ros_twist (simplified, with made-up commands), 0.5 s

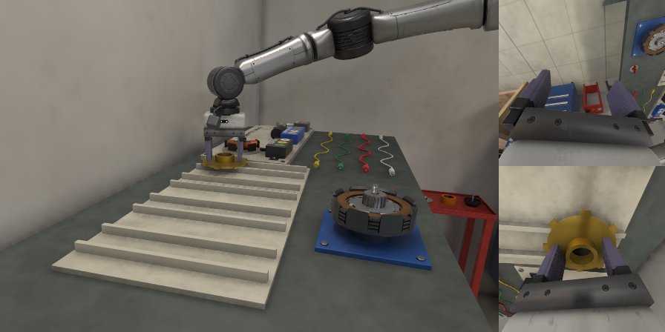R 394 -771 41, 0 0 -100, 65 -76 0, 62. L 446 -50 342, 0 0 -100, 0 -100 0, 94. Base. Camera 1004 -195 249, -75 -61 -27, -64 77 2

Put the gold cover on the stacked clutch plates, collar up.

right_twist: {linear: {x: 0.002, y: -0.001, z: -0.001}, angular: {x: 0.00, y: 0.00, z: 0.00}}
right_gripper: {position: 0.038}
left_twist: {linear: {x: 0.000, y: 0.000, z: 0.000}, angular: {x: 0.00, y: 0.00, z: 0.00}}
left_gripper: {position: 0.094}
cmd_vel: {linear: {x: 0.000, y: 0.000}, angular: {z: 0.000}}
